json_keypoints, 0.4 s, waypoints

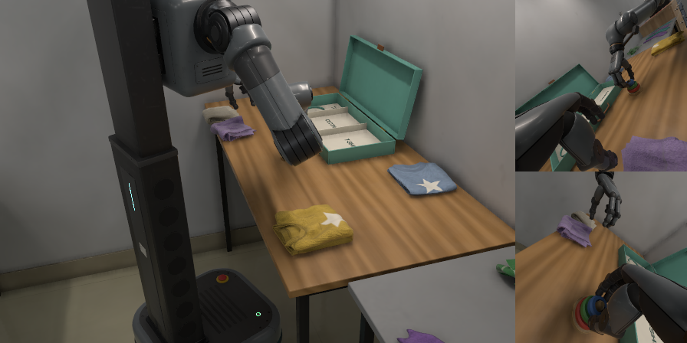R 350 -62 59, 1 0 -100, 53 85 1, 33, tips 17 20 124, 26 69 125, 6 70 124, -14 42 56. L 359 205 111, 15 -27 -95, -48 82 -31, 61, tips 17 -8 124, 27 -85 125, 6 -86 124, -13 -40 67. Base. Camera -523 -1154 725, 49 72 -48, 81 -58 -5
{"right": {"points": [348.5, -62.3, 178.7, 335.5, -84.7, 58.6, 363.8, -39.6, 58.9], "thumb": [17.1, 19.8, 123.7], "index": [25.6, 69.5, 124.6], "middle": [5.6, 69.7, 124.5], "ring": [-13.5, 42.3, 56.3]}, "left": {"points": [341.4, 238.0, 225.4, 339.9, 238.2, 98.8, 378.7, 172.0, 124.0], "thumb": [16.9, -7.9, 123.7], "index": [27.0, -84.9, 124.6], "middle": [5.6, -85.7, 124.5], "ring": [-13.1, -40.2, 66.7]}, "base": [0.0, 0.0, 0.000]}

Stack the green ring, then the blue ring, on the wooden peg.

{"right": {"points": [348.5, -62.5, 177.5, 333.6, -87.8, 57.3, 365.4, -37.1, 57.6], "thumb": [17.1, 17.2, 123.8], "index": [25.7, 73.5, 124.7], "middle": [5.6, 73.8, 124.5], "ring": [-13.4, 42.3, 56.2]}, "left": {"points": [342.3, 236.2, 226.1, 340.1, 238.1, 99.5, 378.9, 171.6, 123.6], "thumb": [16.8, -8.1, 123.7], "index": [27.1, -84.7, 124.5], "middle": [5.6, -86.2, 124.4], "ring": [-13.3, -40.1, 65.9]}}
